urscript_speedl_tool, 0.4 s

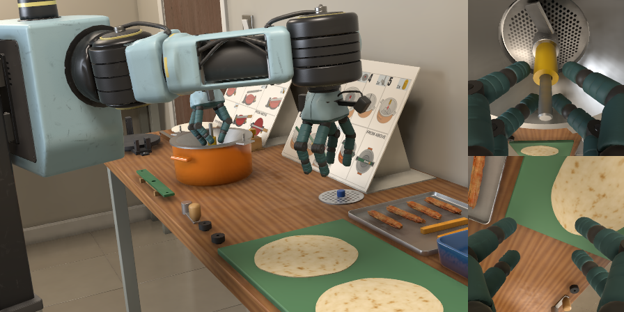R 142 337 1182, 0 100 0, -67 0 -74, 53, tips 19 -35 131, 19 35 131, -19 35 131, -19 -36 131. L -83 387 1660, 10 96 -28, 95 0 33, 29, tips 19 23 131, 19 -22 131, -19 -13 131, -19 13 131. Base. Camera 490, -2 25 97, 100 8 0

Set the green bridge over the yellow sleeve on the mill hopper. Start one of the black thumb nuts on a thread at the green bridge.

speedl(in_tool([0.000, 0.000, 0.000, 0.00, 0.00, 0.00]), a=5) # right
rq_move(133) # right
set_thumb([0.000, 0.000, 0.000]) # right
set_index([0.000, 0.000, 0.000]) # right
set_middle([0.000, 0.000, 0.000]) # right
set_ring([0.000, 0.000, 0.000]) # right
speedl(in_tool([0.000, 0.000, 0.000, 0.00, 0.00, 0.00]), a=5) # left
rq_move(185) # left
set_thumb([0.000, -0.011, 0.000]) # left
set_index([0.000, 0.013, 0.000]) # left
set_middle([0.000, 0.000, 0.000]) # left
set_ring([0.000, 0.000, 0.000]) # left
set_base([0.000, 0.000, 0.000])
